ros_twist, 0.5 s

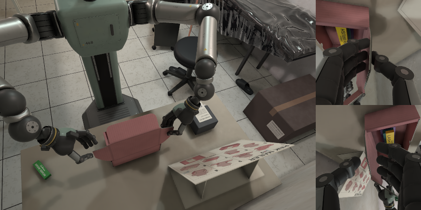R 635 -174 206, 13 54 -83, -98 21 -2, 26, tips 0 -22 145, 23 21 147, 0 21 146, -23 21 146. L 653 149 168, 11 -56 -82, 99 9 7, 0, tips 0 8 144, 23 -6 146, 0 -7 146, -23 -9 145. Base. Camera 970 -94 898, -51 28 -81, 39 92 7

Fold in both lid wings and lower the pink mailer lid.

right_twist: {linear: {x: 0.018, y: 0.042, z: -0.064}, angular: {x: 0.00, y: -0.15, z: 0.05}}
right_gripper: {position: 0.023}
right_thumb: {thumb_x: 0.000, thumb_y: 0.004, thumb_z: -0.001}
right_index: {index_x: 0.000, index_y: -0.005, index_z: 0.000}
right_middle: {middle_x: 0.000, middle_y: -0.005, middle_z: 0.000}
right_ring: {ring_x: 0.000, ring_y: -0.006, ring_z: -0.001}
left_twist: {linear: {x: 0.000, y: 0.000, z: 0.000}, angular: {x: 0.00, y: 0.00, z: 0.00}}
left_gripper: {position: 0.000}
left_thumb: {thumb_x: 0.000, thumb_y: 0.000, thumb_z: 0.000}
left_index: {index_x: 0.000, index_y: 0.000, index_z: 0.000}
left_middle: {middle_x: 0.000, middle_y: 0.000, middle_z: 0.000}
left_ring: {ring_x: 0.000, ring_y: 0.000, ring_z: 0.000}
cmd_vel: {linear: {x: 0.000, y: 0.000}, angular: {z: 0.000}}
